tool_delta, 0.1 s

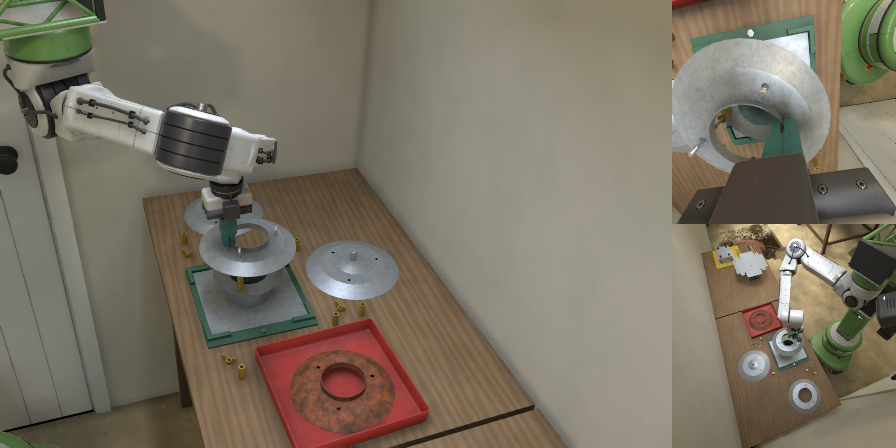R -178 870 1144, 0 100 0, -93 0 -37, 3. Base. Camera 1044, 4 58 81, 100 -6 0

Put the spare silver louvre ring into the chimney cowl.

R500500523500500500497 B500500500
